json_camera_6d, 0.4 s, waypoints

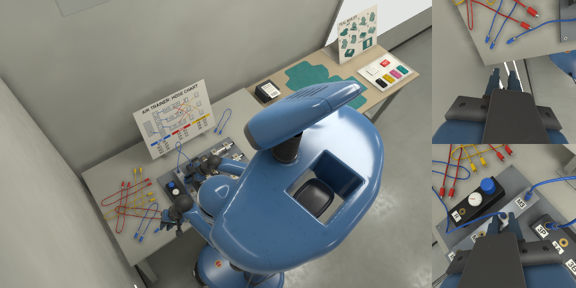R -153 191 1675, -65 45 61, -9 -84 53, 22. L -234 380 1434, -45 59 67, 89 21 41, 22. Base. Camera 1586, 4 -53 -85
{"right": {"position": [-0.153, 0.191, 1.675], "rotation": [-0.756, -0.285, -0.589, -0.093, -0.844, 0.528], "gripper": 0.022}, "left": {"position": [-0.234, 0.380, 1.434], "rotation": [-0.099, -0.777, 0.622, 0.888, 0.213, 0.407], "gripper": 0.022}, "base": [0.000, 0.000, 0.000]}

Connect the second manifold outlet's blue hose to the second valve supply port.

{"right": {"position": [-0.115, 0.157, 1.627], "rotation": [-0.906, -0.146, -0.396, -0.093, -0.846, 0.525], "gripper": 0.022}, "left": {"position": [-0.257, 0.386, 1.469], "rotation": [0.147, -0.503, 0.852, 0.878, 0.462, 0.121], "gripper": 0.033}, "base": [0.000, 0.000, 0.000]}
